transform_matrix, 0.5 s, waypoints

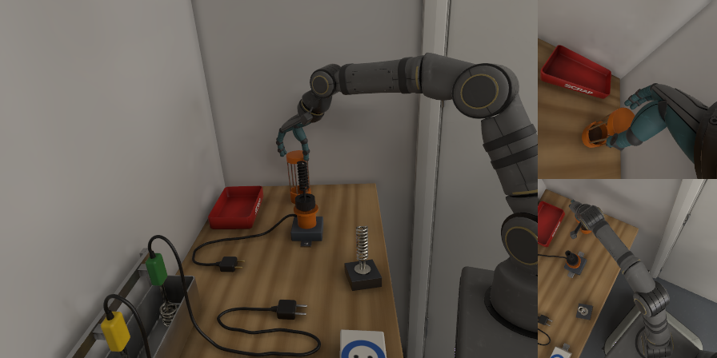R 581 -171 137, 0 1 -100, 96 -27 0, 62, tips 12 2 104, 17 75 105, 3 79 106. Base. Camera 200 674 512, 43 -79 -43, -90 -43 -12
matrix: 0.270 0.963 0.003 0.581 0.963 -0.270 0.007 -0.171 0.007 0.001 -1.000 0.137; gripper: 0.062; thumb: 0.012 0.002 0.104; index: 0.017 0.075 0.105; middle: 0.003 0.079 0.106
base: 0.000 0.000 0.000

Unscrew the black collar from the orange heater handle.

matrix: 0.262 0.953 0.153 0.510 0.818 -0.303 0.489 -0.110 0.512 -0.003 -0.859 0.150; gripper: 0.064; thumb: 0.013 0.001 0.104; index: 0.017 0.077 0.105; middle: 0.003 0.078 0.106
